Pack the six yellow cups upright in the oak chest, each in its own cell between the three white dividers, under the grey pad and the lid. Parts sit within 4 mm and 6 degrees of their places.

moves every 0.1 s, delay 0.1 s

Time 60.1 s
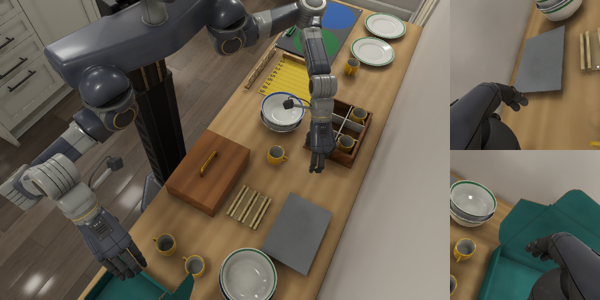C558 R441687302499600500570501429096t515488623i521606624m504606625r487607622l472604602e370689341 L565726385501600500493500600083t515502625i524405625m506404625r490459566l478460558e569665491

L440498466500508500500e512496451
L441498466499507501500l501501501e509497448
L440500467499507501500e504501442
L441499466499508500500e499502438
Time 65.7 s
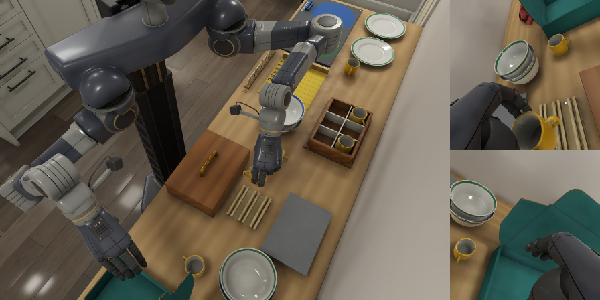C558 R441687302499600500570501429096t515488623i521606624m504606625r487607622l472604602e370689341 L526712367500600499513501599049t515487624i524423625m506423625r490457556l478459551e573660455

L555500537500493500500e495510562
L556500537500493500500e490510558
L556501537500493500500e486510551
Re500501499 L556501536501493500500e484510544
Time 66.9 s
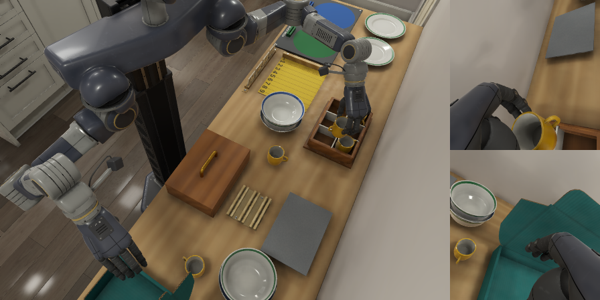C558 R442687303499600500570501429096t515488623i521606624m504606625r487607622l472604602e370689341 L602717416500600499480501598049t515487625i524423625m506423625r490457556l478459551e559675507

L541516528501495500500e500509498
L527516519501496500500e501508497
L514514509e500507498
L504508503500499499500
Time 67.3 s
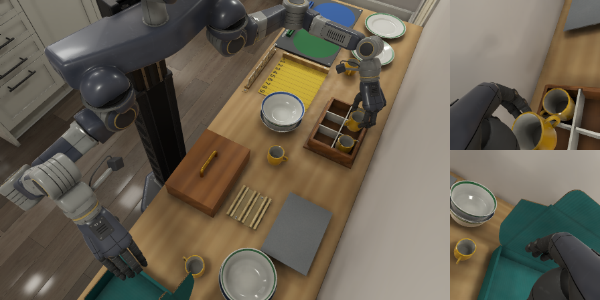C558 R442687303499600500570501429096t515488623i521606624m504606625r487607622l472604602e370689341 L615723424499600499475500597049t515487625i524423625m505423625r490457556l478459551e559678507

L500502501
hold
hold
hold
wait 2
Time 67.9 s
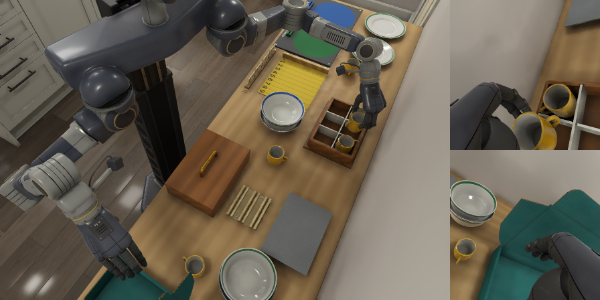C558 R442687303499600500570501429096t515488623i521606624m504606625r487607622l472604602e370689341 L616725425500600500474500597049t515487625i524423625m506423625r490457556l478459551e559679506

L499498500t500485498
hold
hold
hold
L498504501
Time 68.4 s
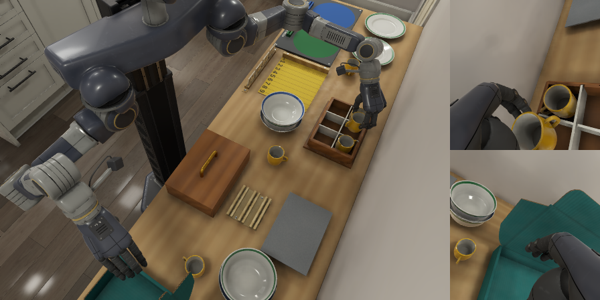C558 R442687303499600500570501429096t515488623i521606624m504606625r487607622l472604602e370689341 L616724425500600500474500597049t514487624i524423625m505423625r490457556l478459551e559679506

L496509502
L497515502
L499518502500499499500
L499519501
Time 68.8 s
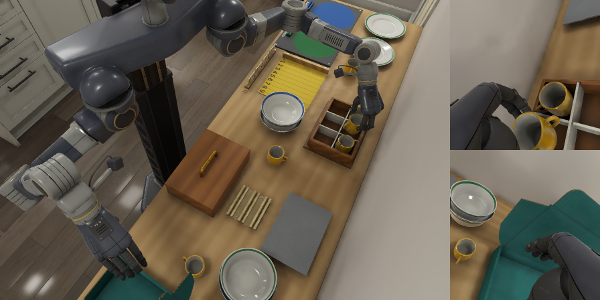C558 R442687303499600500570501429096t515488623i521606624m504606625r487607622l472604602e370689341 L615728425500600500475500597049t514487624i524423625m505423625r490457556l478459551e558681507

L499518501e499507499
L499514500
L499510500
hold
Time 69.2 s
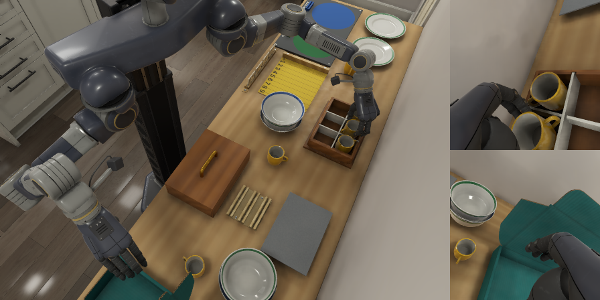C558 R442687303499600500570501429096t515488623i521606624m504606625r487607622l472604602e370689341 L615737425501600500474501596049t514487624i524423625m505423625r490457556l478459551e557685507

L499501501
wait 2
L500499501t500489499i500505499m501505499
Lt500496500i500502500m500502500
L499498501t500501500i500499500m500499500
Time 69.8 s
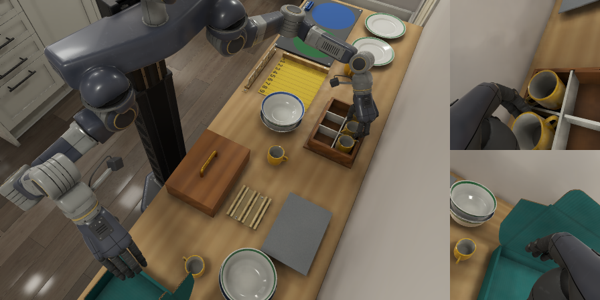C558 R442687303499600500570501429096t515488623i521606624m504606625r487607622l472604602e370689341 L615738425501600500474501596049t514487624i524423625m506423625r490457556l478459551e557686506

L499496500t500502500i499498500m500498500
L499490500t500503500i499497500m500497500
L500484502t500504500i500496500m500496500
L502480511500497500500t500510500i500488500m500488500r500502503l500500503
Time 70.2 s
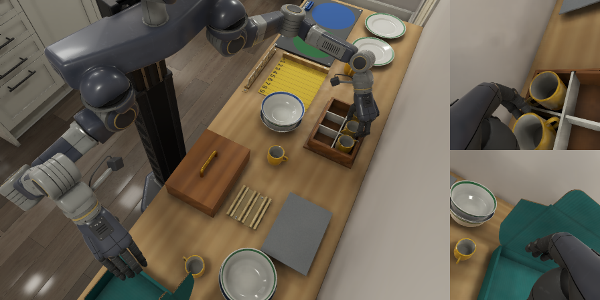C558 R442687303499600500570501429096t515488623i521606624m504606625r487607622l472604602e370689341 L615736425501600500474501597054t514490625i523421625m506420625r490457556l478459551e557685507

L504479523500493500500t501512500i500485500m500485500r500503504l500501503e493487513
L507482539500488500500r500500505l501502506e485488521
L511488553500484500500t500504500r500501503l500501503e479492525
L513493560500482501500m501499500r500500502e477494524
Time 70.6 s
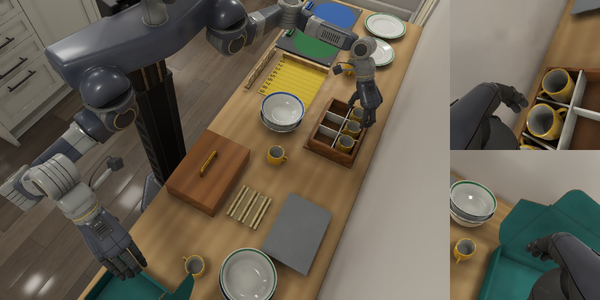C558 R442687302499600500570501429096t515488623i521606624m504606625r487607622l472604602e370689341 L617728434501600500464500593081t515502625i524406625m506406625r490459560l478460555e553680512

L513495561500482501500r500500502l500500502e477496521
L513497562500481500500t500499500r500500502e477498519
L513499562500481500500r500500502e479498516
L513500561501481500500r500500502l501500501e481498513
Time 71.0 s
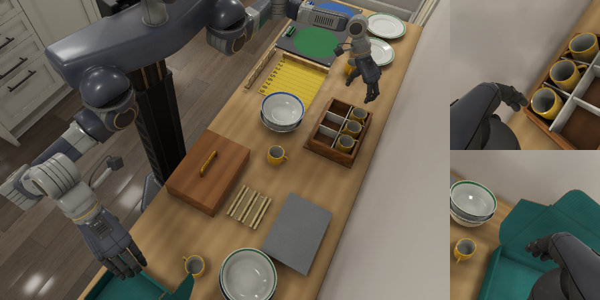C558 R442687303499600500570501429096t515488623i521606624m504606625r487607622l472604602e370689341 L623725461500600500440500580083t515503625i524405625m507404625r490459563l478460558e543679522

L513500561501481500500r500500502l501500501e485497510
L513501562500481500500e487498508
L513503561500482500500r500501501l500501501e489499506
L511505555501484500500e495500503
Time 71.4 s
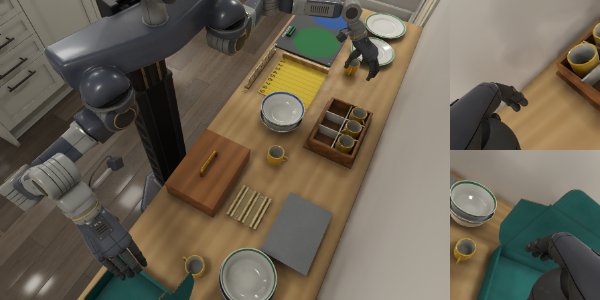C558 R442687303499600500570501429096t515488623i521606624m504606625r487607622l472604602e370689341 L629726488500600500419500559082t515502625i524405625m507404625r490459565l479460559e535678527

L509506546501486500500e498502501
L506508532500490500500e499503500
L503509519500494500500e499502500
L501505509
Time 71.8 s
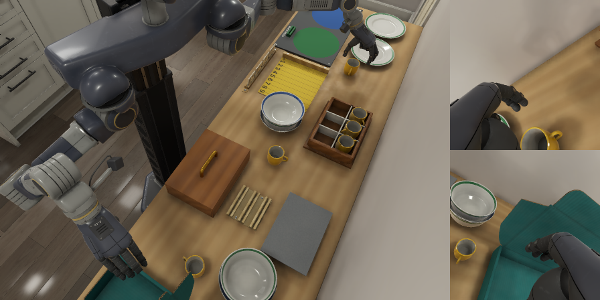C558 R442687303499600500570501429096t515488623i521606624m504606625r487607622l472604602e370689341 L633729509499600500408499540082t515502625i524405625m507404625r490460566l478461560e534679528

L500501503501499499500
hold
L498499499500500500500
L499500500t500497500i500504500m500504500
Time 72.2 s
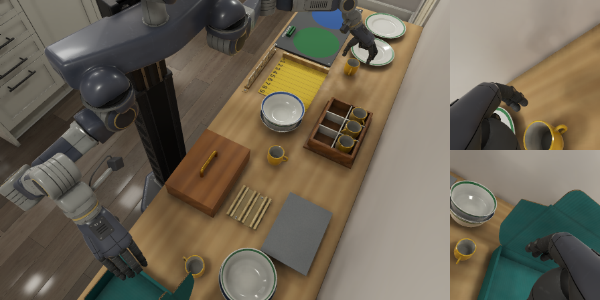C558 R442687303499600500570501429096t515488623i521606624m504606625r487607622l472604602e370689341 L634730510500600500408500539082t515502625i524405625m507404625r490460566l478461560e534679528

L499505502t500489500i500512500m500512500
L499511503i500512500m500512500
L500516503t500490500i500511500m500512500
L500517503t500491500i500505500m500505500
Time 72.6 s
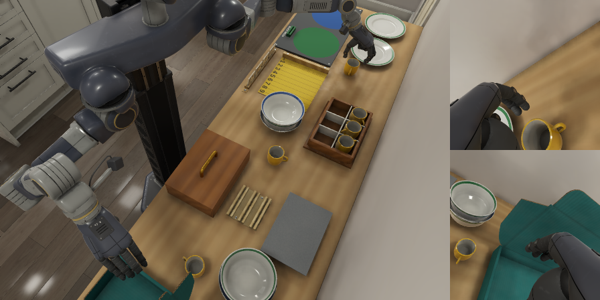C558 R442687303499600500570501429096t515488623i521606624m504606625r487607622l472604602e370689341 L634733511499600500408500539063t515493625i523415625m507415625r490460566l478461560e534680528

L499516502t500493500i500505500m500505500
L499512500t500495499i500505499m500505499r500500499l500499499
L499507499t501495499r500499498l500499498
Lt501491499i500506500m500506499
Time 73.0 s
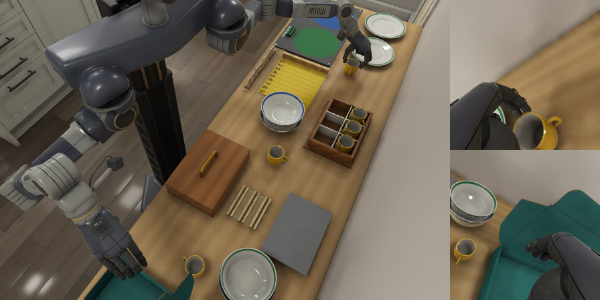C558 R442687303499600500570501429096t515488623i521606624m504606625r487607622l472604602e370689341 L634739511500600500408500539051t515487625i524421625m507421625r490460566l478461559e534684526

Lt501489499i500506500r500499498l501500498
Lt501487499i499507500m500507499r500500498
Lt501486499i499507499r500500498l500500498
Lt502485499i499508499m500507499r500500498
Lt502484498m500508499r500499498l500499498
Lt502483498i499509499r500499498
Lt502482497m500509498r500499498l500499498
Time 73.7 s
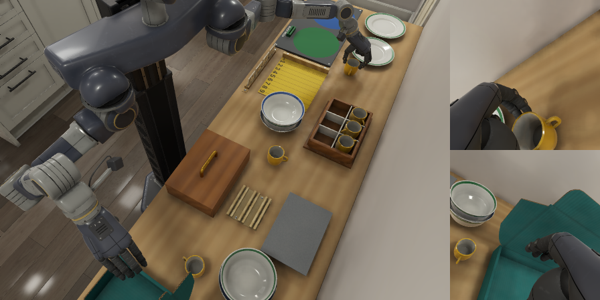C558 R441687303499600500570501429096t515488623i521606624m504606625r487607622l472604602e370689341 L634740511500600500408500539049t515487624i524423625m506423625r490459561l478460555e534685526

Lt502481498i499510499r500499497l500499498
L498500500t502483498i499509499l500499498
L498492500t502485498i499508499m500508498r499499498l500499498
L497482497500499500500t502487499i499507499m500507499r499499498e498488504
L493470485500495500500t501488499m500506499e493479508
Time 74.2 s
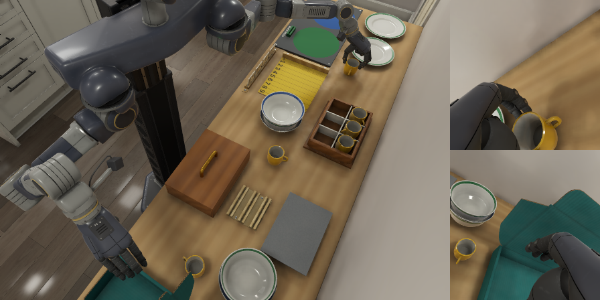C558 R442687303499600500570501429096t515488623i521606624m504606625r487607622l472604602e370689341 L634739511499600500408499539049t515487624i524423626m506423625r490457558l478458552e534684527

L487466472500492500500t500489499i499506499e489482509
L484473467500491500500m500505499e491512502
L485483468500490500500e494530496
L486488471499489500500t501487499e498523495
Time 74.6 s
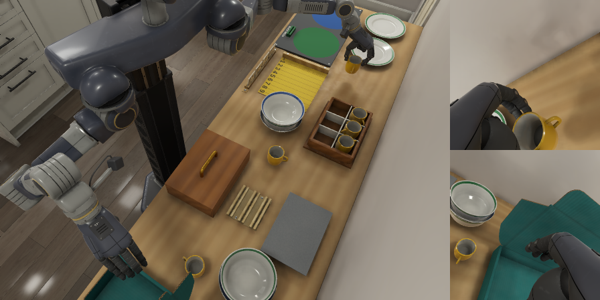C558 R441687303499600500570501429096t515488623i521606624m504606625r487607622l472604602e370689341 L630727501500600500405500530049t515487625i524423625m506423625r490457556l478458551e530681529

L485489466499488500500
L479491454500485501500
L475493443500482501500
L473495440500481500500e524496488
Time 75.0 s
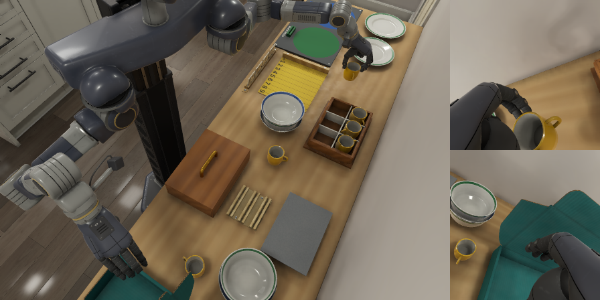C558 R442687303499600500570501429096t515488623i521606624m504606625r487607622l472604602e370689341 L623722485500600500401500511049t515487625i524423625m506423625r490457556l478458551e531686528

L474497442500482500500e530494484
L477499448499483500500e534496478
L481502457499486500500e531501476
L486505471500490500500e523502480
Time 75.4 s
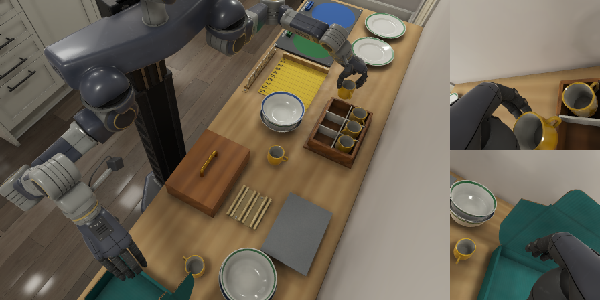C558 R442687302499600500570501429096t515488623i521606624m504606625r487607622l472604602e370689341 L612721460500600500401500484049t516487625i524423625m506423625r490457556l478458551e543685521

L492506484500494501500
L496503494
hold
hold
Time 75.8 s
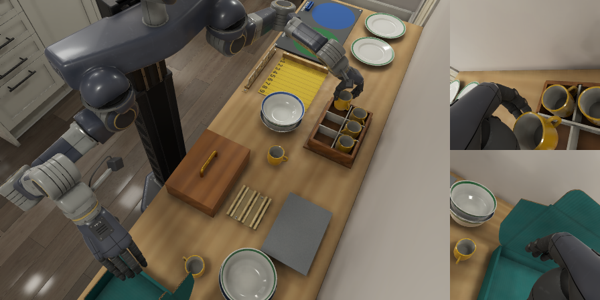C558 R442687303499600500570501429096t515488623i521606624m504606625r487607622l472604602e370689341 L608723451499600500403500474049t516487625i524423625m506423625r490457556l478458551e550686515

hold
Lt500487498i499507499m500506498
L500500501
L500504502500500499500
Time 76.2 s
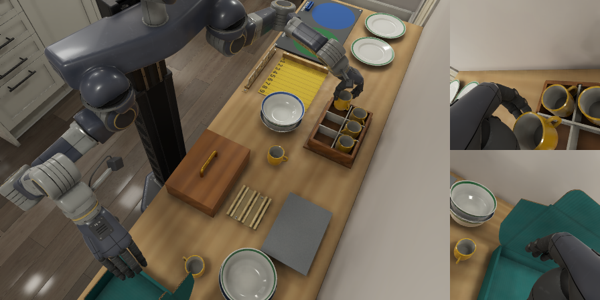C558 R442687303499600500570501429096t515488623i521606624m504606625r487607622l472604602e370689341 L608723451499600500403499474049t515487624i524423625m506423625r490457556l478458551e549686515

L500509502t500485498
L500514502500499499500t500484498i498508499m500507499
L500518501
L500520501
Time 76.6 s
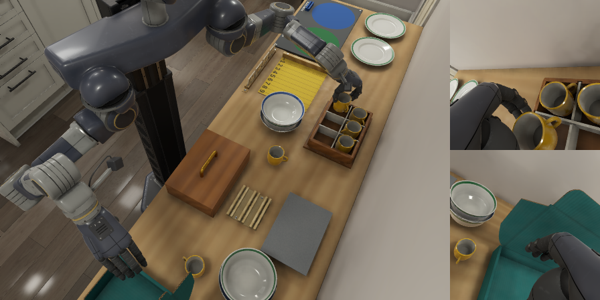C558 R442687303499600500570501429096t515488623i521606624m504606625r487607622l472604602e370689341 L608728451501600500404501474049t514487624i524423625m506423625r490457556l478458551e548688515

L500519501t501486498e496507501
L499516501e497505500
L499511500e498504500
L499506500
